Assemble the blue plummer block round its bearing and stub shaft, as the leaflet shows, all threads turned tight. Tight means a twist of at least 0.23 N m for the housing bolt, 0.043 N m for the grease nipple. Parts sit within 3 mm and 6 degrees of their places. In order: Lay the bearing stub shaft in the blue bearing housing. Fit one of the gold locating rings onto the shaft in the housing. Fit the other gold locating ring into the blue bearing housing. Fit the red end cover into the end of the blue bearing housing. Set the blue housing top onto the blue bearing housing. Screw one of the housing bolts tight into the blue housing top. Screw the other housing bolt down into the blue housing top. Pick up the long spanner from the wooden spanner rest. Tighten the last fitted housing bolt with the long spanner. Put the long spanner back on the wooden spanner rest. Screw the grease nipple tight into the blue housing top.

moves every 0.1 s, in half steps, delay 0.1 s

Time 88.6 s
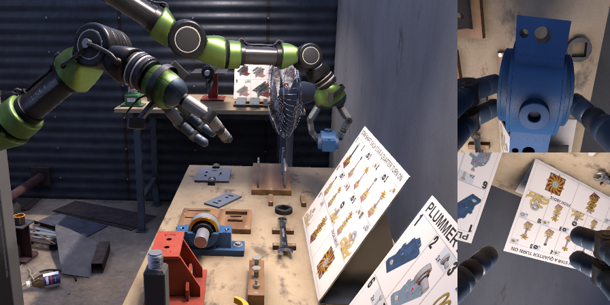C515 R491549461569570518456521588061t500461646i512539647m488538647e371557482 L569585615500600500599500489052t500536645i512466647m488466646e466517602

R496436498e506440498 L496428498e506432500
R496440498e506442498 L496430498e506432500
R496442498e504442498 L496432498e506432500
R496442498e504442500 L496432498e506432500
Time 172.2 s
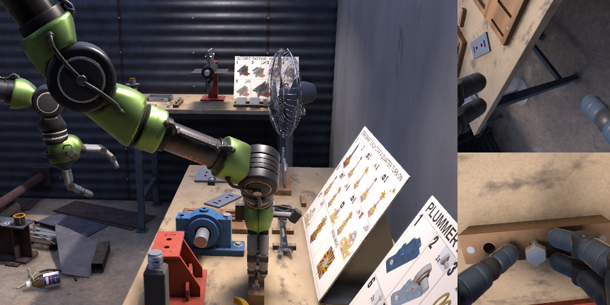C515 R512624486500600500495500400023t500479645i512519647m488519646e440524448 L414603561564571531439571464080t500550645i512452646m488452646e314517525

Rt500505500i500495500m500496500
Rt500505500i500495500m500496500
Rt500505500i500495500m500496500
Rt500505500i500495500m500495500
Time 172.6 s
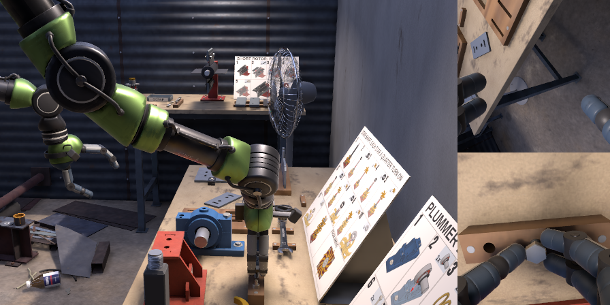C515 R512624486500600500495500400012t500485646i512514647m488515646e440524448 L414603561564571531439571464080t500550645i512452646m488452646e314517525

Rt500499500i500495500m500501500
Rt500499500i500494500m500501500
Ri500493499
Rt500502499i500498499m500499500
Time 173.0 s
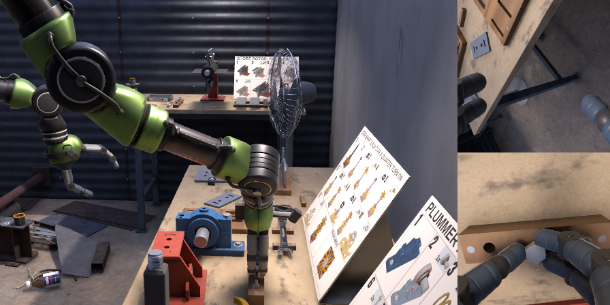C515 R512624486500600500495500400010t500485646i512510648m488515647e440524448 L414603561564571531439571464080t500550645i512452646m488452646e314517525

Rt500506498i500497498m500496499
Rt500509497i500495497m500493498
Rt500510496i500493497m500492497
Rt500506498i500495498m500495498
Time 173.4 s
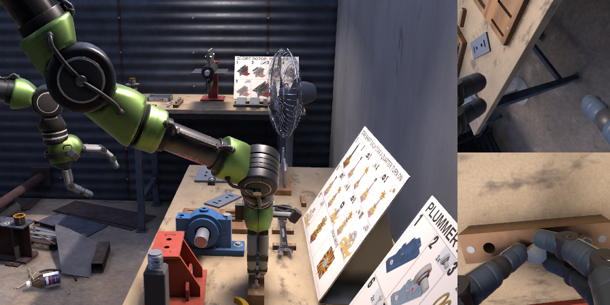C515 R512624486500600500495500400007t500487645i512508647m488514647e440524448 L414603561564571531439571464080t500550645i512452646m488452646e314517525

R498492500t500505498
R498484500
R498474500
R498464500500498502500
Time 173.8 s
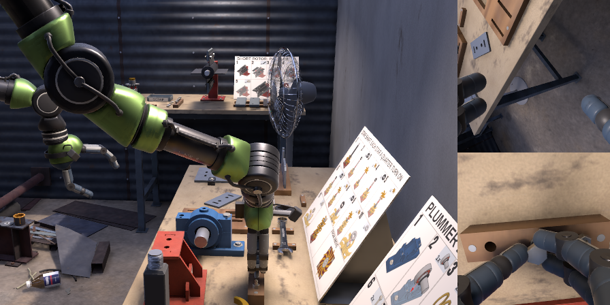C515 R512623486500600500495500400007t500487645i512508647m488513646e439524448 L414603561564571531439571464080t500550645i512452646m488452646e314517525

R498452500500492500500
R496444501500482500500
R493444504500456500500
R489446510500426500500
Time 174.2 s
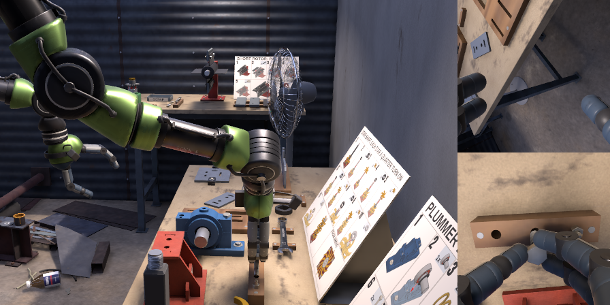C515 R512616486500600500500500400007t500487645i512508647m488513646e436526447 L414603561564571531439571464080t500550645i512452646m488452646e314517525

R484446515500396494500
R479444519501376486500t500506498m500494498
R471446524502366476500t500507497i500494497
R466448529502362468500m500493497
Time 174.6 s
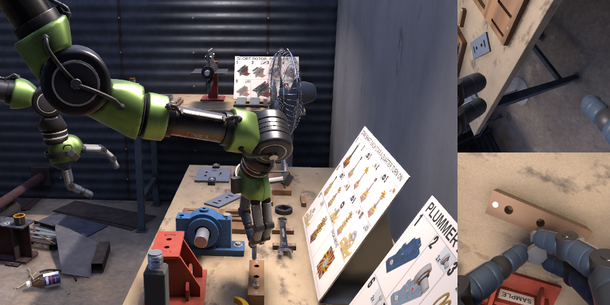C515 R510608488505600501550498414007t500487645i512508647m488513646e438525448 L414603561563571531439571464080t500550645i512452646m488452646e314517525

R459454531499360463500
R454462536496360460500
R451470539489360462500
R450476543483360463500
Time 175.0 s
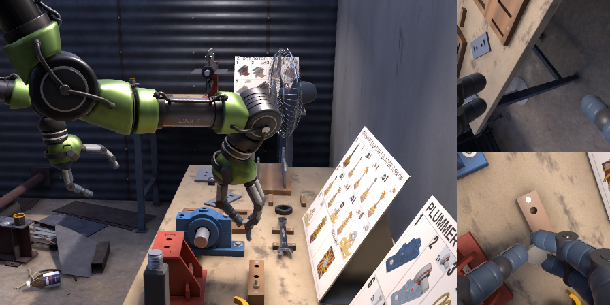C515 R505601493522597510594482470006t500487645i512508646m488513646e432527450 L414603561564570531439571464080t500550645i512452646m488452646e314517525

R450484545475362467500
R449490547473362468500
R449494547467362473500
R449496547465360477500
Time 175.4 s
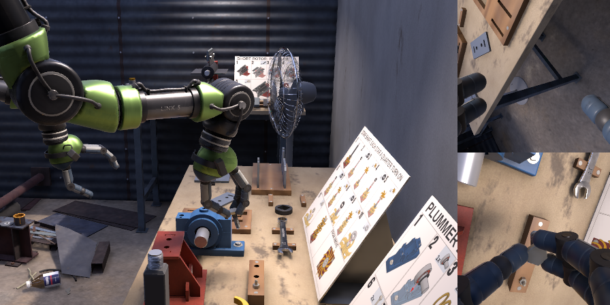C515 R498599500529594518584466543006t500487645i512508646m488513646e424530452 L414603561564571531439571464080t500550645i512452646m488452646e314517525

R449498547461360482500
R449498547458360487500
R451498548456360495500
R451500548454362503500
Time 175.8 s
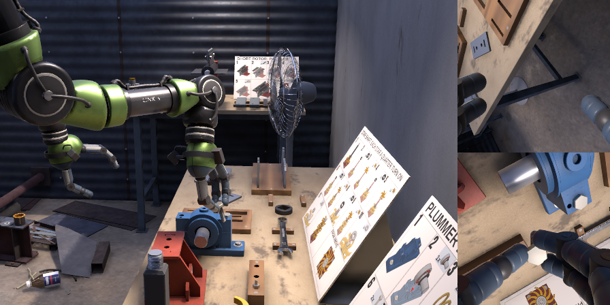C515 R490599508524595520527474593006t500487645i512508646m488513646e418531455 L414603561564571531439571464080t500550645i512452646m488452646e314517525

R453500548456362512500
R455498549457362516500
R455498547463360516500
R453498546470358513500
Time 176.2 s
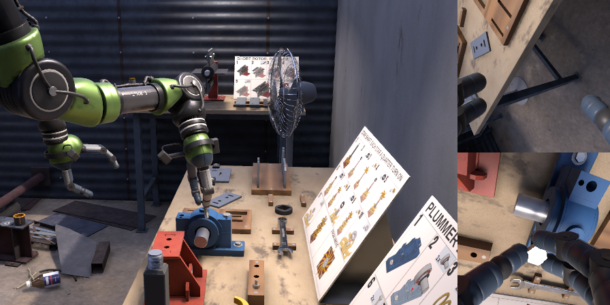C515 R483599516508599509457496590006t500487645i512508646m488513646e416530460 L414603561564571531439571464080t500550645i512452646m488452646e314517525

R452500544482358508500
R450500543489358503500
R453500540496366501500
R458498535500380500500
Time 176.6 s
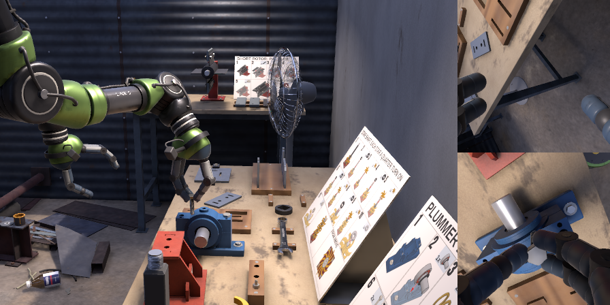C515 R475599523499600500407500536006t500487645i512508646m488513646e412531459 L414603561564571531439571464080t500550645i512452646m488452646e314517525

R468498527502406499500
R479498519502430499500
R487500511502458499500
Rt500505498i500497499m500495498
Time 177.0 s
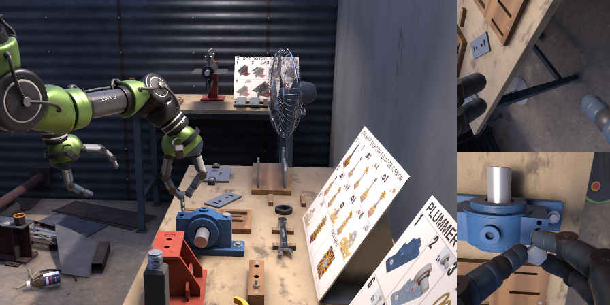C515 R471599527500600499401500486006t500487645i512508646m488513646e407533453 L414603561564570531439571464080t500550645i512452646m488452646e314517525

hold
R500498500
hold
hold
R499506498
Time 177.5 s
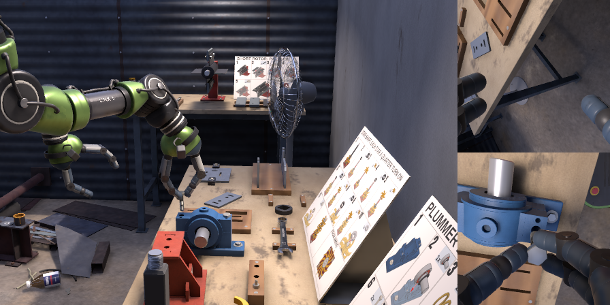C515 R470599528500600500402500480007t500487645i512508646m488513646e406534452 L414603561564571531439571464080t500550645i512452646m488452646e314517525

R497516495500500502500
R497520495
R497520497
R499514498
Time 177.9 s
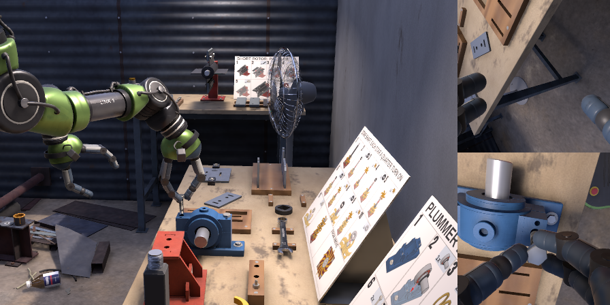C515 R470601527500600500402499480007t500487645i512508646m488513646e406534452 L414603561564571531439571464080t500550645i512452646m488452646e314517525

hold
hold
hold
hold
R498516500t500509497i500493498m500492497
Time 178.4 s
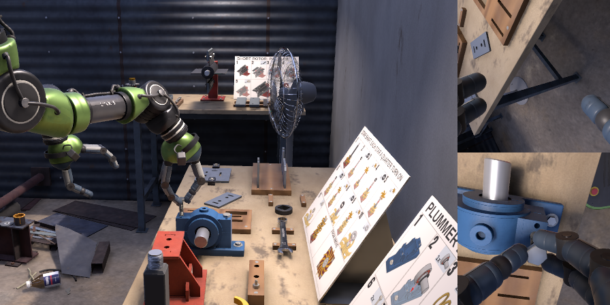C515 R470603527499600500402499480007t500487645i512508646m488513646e406534452 L414603561564571531439571464080t500550645i512452646m488452646e314517525

R500532500t500513495i500490496m500488496
R500542500t500513494m500488495
R500540500500506500500i500489495
R499530498500544500500m500488495
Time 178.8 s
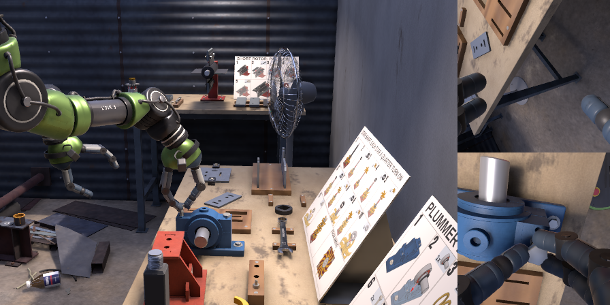C515 R470607527499600500402499480005t500488645i512508646m488512646e407533453 L414603561564571531439571464080t500550645i512452646m488452646e314517525

R497516497500586500500t500512495
R499506498500620498500
R497502495500638498500t500514494i500491496m500488495
R497498497499644498500t500516492i500490495m500486494
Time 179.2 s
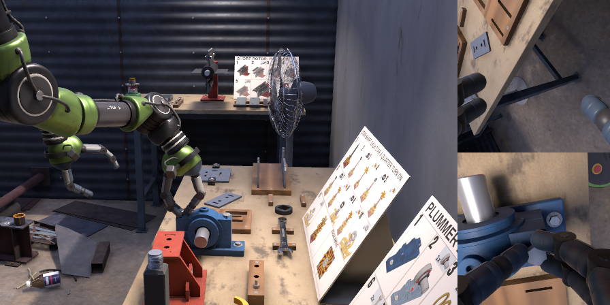C515 R470610527499600500403499522004t500488645i512506646m488512646e409532459 L414603561564571531439571464080t500550645i512452646m488452646e314517525

R495498497498648500500t500518491i500488494m500485493
R497498497498648500500t500519491i500487494m500484493
R496498499498648501500
R496498499498648501500
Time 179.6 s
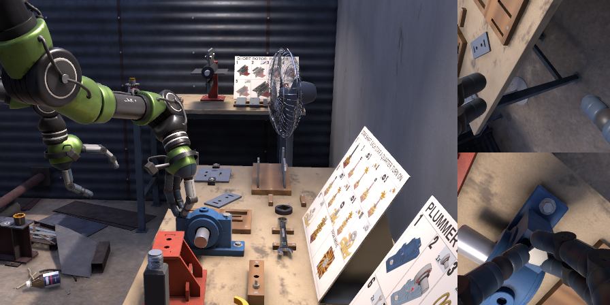C515 R469611527500600501446499584003t500489644i512506646m488512646e416527470 L414603561564570531439571464080t500550645i512452646m488452646e314517525

R496498499498648501500
R496498499498648501500
R498498500498648501500
R498498500500648502500
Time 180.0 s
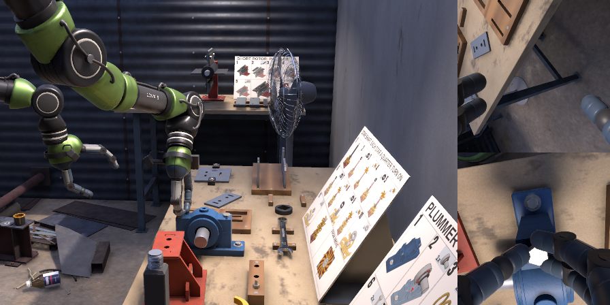C515 R469611527501600501521499598003t500489644i512506646m488512646e426519480 L414603561564570531439571464080t500550645i512452646m488452646e314517525

R500498500500648502500
R500498500501648502500
R500498500501648502500
R500498500501648502500
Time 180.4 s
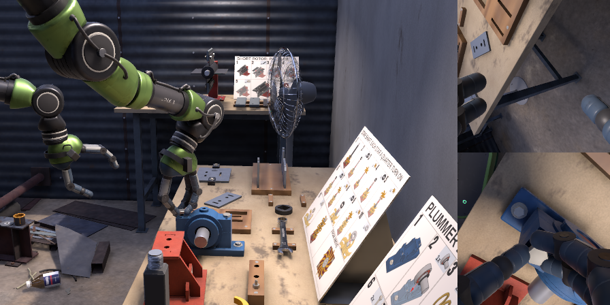C515 R469611528501600500584500555003t500489644i512506646m488512646e432516479 L414603561564571531439571464080t500550645i512452646m488452646e314517525

R502500500502650500500
R502498499502650500500
R502498499502650500500
R500498498502650500500i500490496
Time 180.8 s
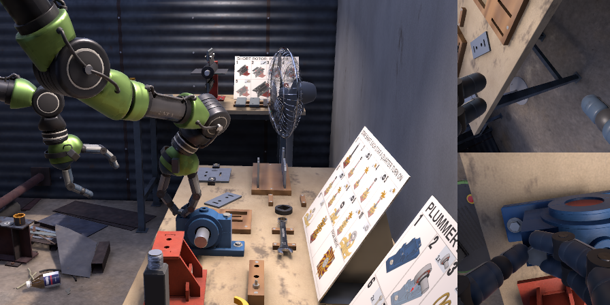C515 R469611528501600499598499480003t500488645i512505645m488511645e429523470 L414603561564571531439571464080t500550645i512452646m488452646e314517525

R501498496502650500500
R501498496502650500500
R503500497502650499500t500522489i500487493m500486494
R503500495502652499500
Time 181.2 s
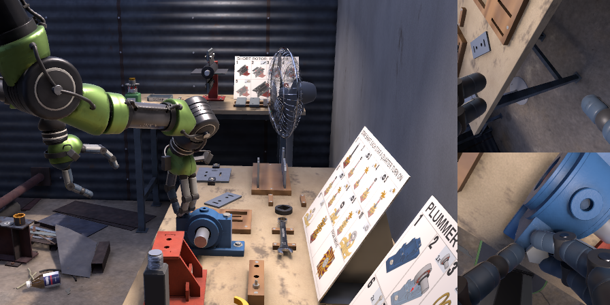C515 R469610529499600498556499417008t500484646i512505646m488512646e420529459 L414603561564571531439571464080t500550645i512452646m488452646e314517525

R502500492503650497500
R500500492501642496500
R498500493501632496500
R497500495501604496500
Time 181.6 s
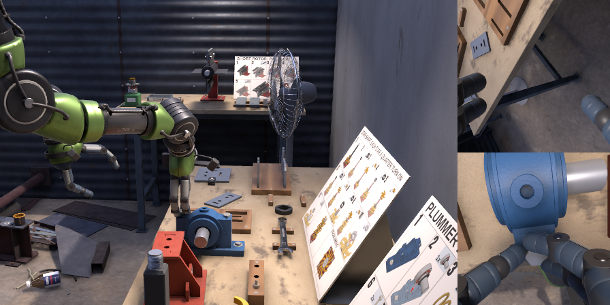C515 R470611528498600499482498402004t500485646i512499642m488512646e411533451 L414603561564571531439571464080t500550645i512452646m488452646e314517525

R497500495501568496500i500495498
hold
Ri500501501
hold
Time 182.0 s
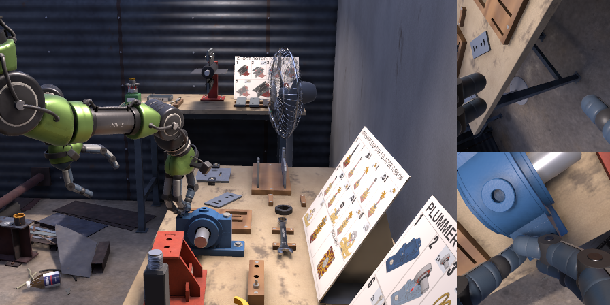C515 R470610529499600500448500415000t500486646i512493639m488509645e407534450 L414603561564571531439571463080t500550645i512452646m488452646e314517525

hold
Rm500489495
hold
hold
R501500486
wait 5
Rt500520490i500503502m500491496
Rt500511495i500511505m500497499
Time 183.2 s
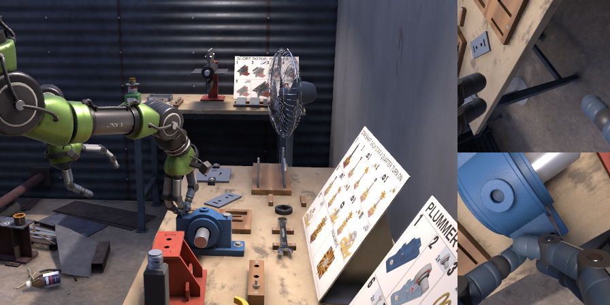C515 R470610529499600501447500415000t500486646i512493639m488509645e407534449 L414603561564571531439571464080t500550645i512452646m488452646e314517525

Rt500501499i500520507m500505501
Rt500497500i500523508m500507502
Rt500497500i500526508m500507501
Rt500497500i500530509m500505501
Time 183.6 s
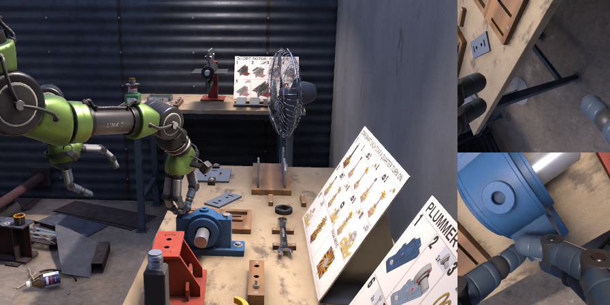C515 R470610529499600500447500415002t500485645i512495639m488513646e407534449 L414603561564571531439571464080t500550645i512452646m488452646e314517525

Rt500499500i500534510m500505501
Ri500537510
R494498484i500540510
R494490484i500543510
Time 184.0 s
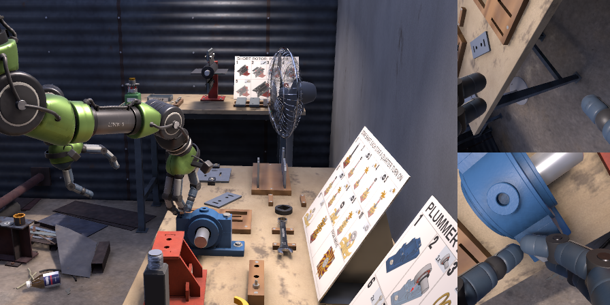C515 R471610530500600501446500416009t500482645i512499639m488517647e407534450 L414603561564571531439571463080t500550645i512452646m488452646e314517525

R492482484i500546510m500501500
R492472484i500549509m500500499
R490468481498500500500i500552508m500498499
Ri500555507m500496499
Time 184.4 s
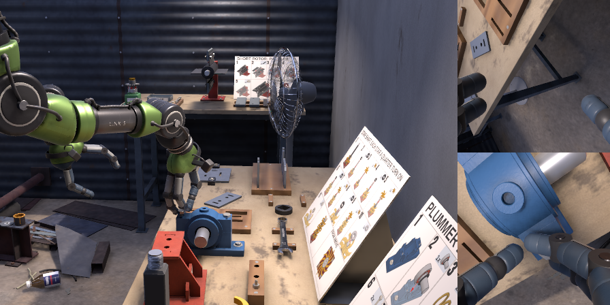C515 R471609531500600501446500416012t500483645i512501641m488521648e407534450 L415603562563571531439571463080t500550645i512452646m488452646e313517525

Ri500518501m500497499
Ri500479498m500498500
Ri500468498
Ri500474497
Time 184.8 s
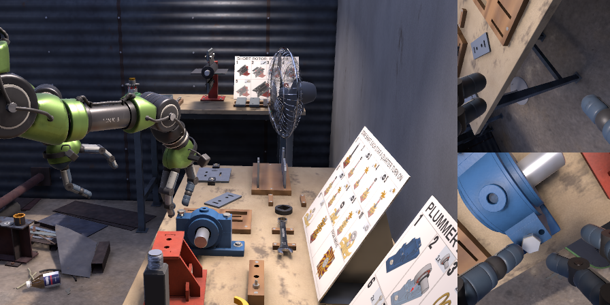C515 R469606527500600500446500416031t500483645i512543649m488517646e406534448 L413602560564570532440571464080t500550645i512452646m488452646e314517525

Ri500486498
hold
R497496497
hold
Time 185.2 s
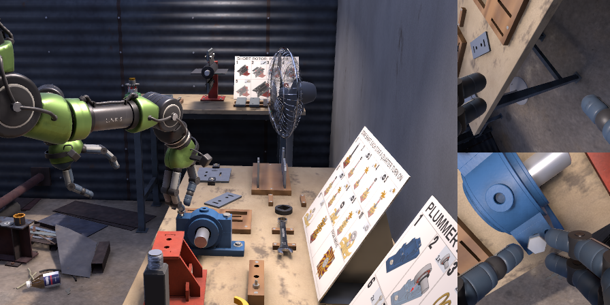C515 R470606528500600500446499416017t500483645i512517647m488516647e406534448 L414603561564571531439571464080t500550645i512452646m488452646e314517525

hold
R499498498
hold
hold
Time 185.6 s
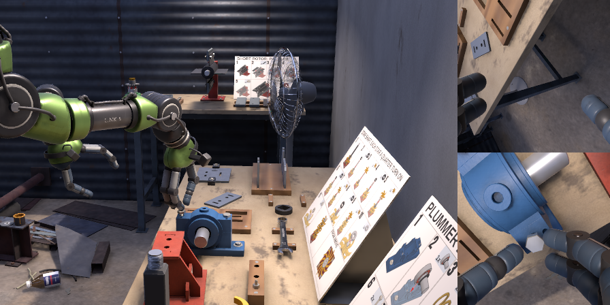C515 R470606528500600500446500416017t500483645i512516647m488516647e406534448 L414603561564570531439571464080t500550645i512452646m488452646e314517525

hold
R499500498500462500500t500504500i500495500m500495500
R499500498500426500500t500505500
R500498500500390500500i500494500m500495500
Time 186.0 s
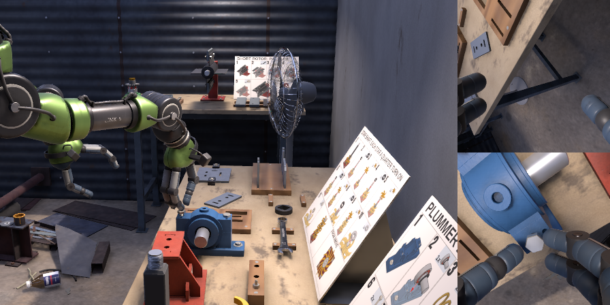C515 R470606528500600499448499414015t500483645i512516647m488516647e406534448 L414603561564571531439571464080t500550645i512452646m488452646e314517525

R500498502502364500500i500498499m500498499
R500498502504348501500t500507497i500493497m500493497
R498498501503336503500t500501499i500498499m500498499
R496496501503332503500t500506498i500495499m500495499
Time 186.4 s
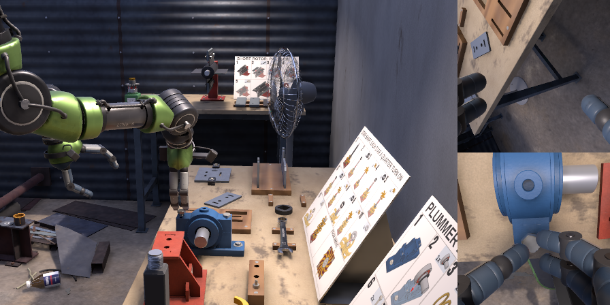C515 R469606527500600498510498400004t500489645i512510646m488510646e411533451 L414603561564570531439571464080t500550645i512452646m488452646e314517525

R496496499503330503500t500509496i500493497m500493497
R497496497501330502500t500511495i500491497m500491497
R497496497501330504500t500495503i500504502m500504502
R497496495499332504500
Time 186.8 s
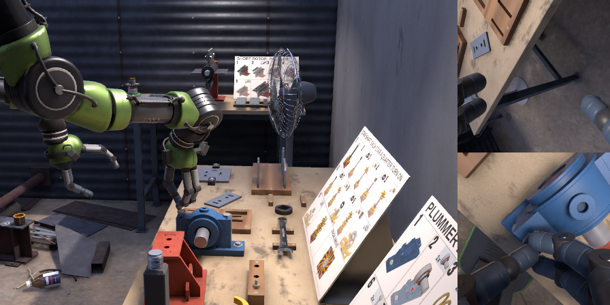C515 R469606528501600500584499445000t500496642i512504644m488504644e422528461 L414603561564571531439571464080t500550645i512452646m488452646e314517525

R495496495497332503500
R498498493498332501500i500503501
R498498493498330501500
R500496494496330501500
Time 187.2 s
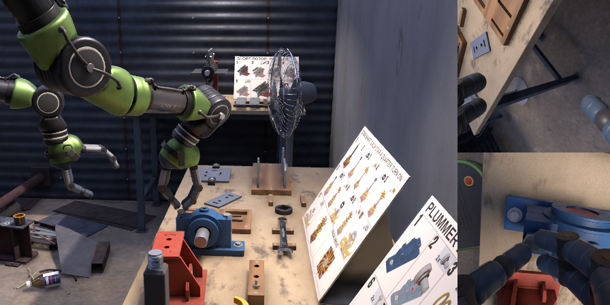C515 R469606527501600502595499531003t500489646i512509646m488509646e430521472 L414603561564571531439571464080t500550645i512452646m488452646e314517525

R500496494496330499500
R500496494496330499500
R501498494497330497500
R503498495497330497500
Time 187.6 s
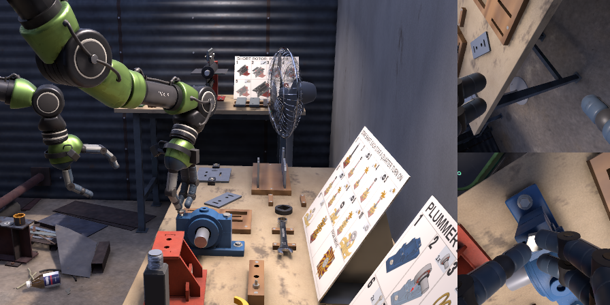C515 R469606527499600502536498593004t500489646i512510647m488509646e427519478 L414603561564571531439571464080t500550645i512452646m488452646e314517525

R505498495499330496500
R505498497499330496500
R503498497499330496500
R502498499500328494500
